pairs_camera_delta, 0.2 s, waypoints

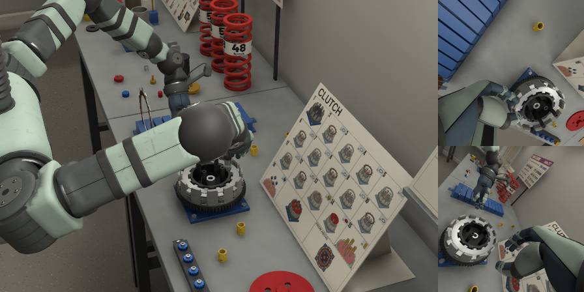R 28 30 1470, -8 71 70, 35 -63 69, 30, tips 13 18 104, 20 60 105, 5 61 105, -8 34 56. L -61 -25 1670, 34 72 -61, 9 -67 -74, 17, tips 12 -26 104, 20 -52 105, 6 -59 106, -8 -34 55. Base. Camera 1054, -1 -82 -57

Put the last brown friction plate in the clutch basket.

R: position x=+0 y=+0 z=+0 thumb thumb_x=+0 thumb_y=+0 thumb_z=+0 index index_x=+0 index_y=+0 index_z=+0 middle middle_x=+0 middle_y=+0 middle_z=+0 ring ring_x=+0 ring_y=+1 ring_z=+0 | L: position x=-7 y=-11 z=+3 rotation rx=+5.0 ry=+5.4 rz=+0.9 grip=-3 thumb thumb_x=+0 thumb_y=+0 thumb_z=+0 index index_x=+0 index_y=+0 index_z=-1 middle middle_x=-1 middle_y=+7 middle_z=-2 ring ring_x=+0 ring_y=+0 ring_z=+0 | base forward=+0 left=+0 turn_left=+0.0
